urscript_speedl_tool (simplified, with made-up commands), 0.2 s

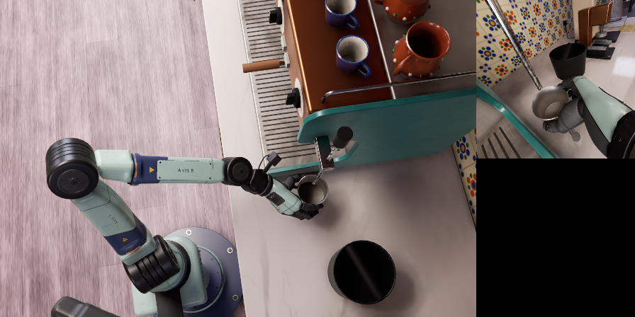R 171 1204 253, 68 64 34, 45 0 -89, 73, tips 15 7 125, 20 96 126, 4 94 125, -13 90 122, -28 92 108. Camera 1296, -2 96 28, 100 2 0

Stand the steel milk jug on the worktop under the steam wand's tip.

speedl(in_tool([0.000, 0.000, 0.000, 0.00, 0.00, 0.00]), a=5)
rq_move(20)
set_thumb([-0.001, -0.072, -0.005])
set_index([-0.001, 0.021, -0.001])
set_middle([0.000, 0.049, 0.000])
set_ring([0.000, 0.044, 0.000])
set_little([0.000, 0.047, -0.020])
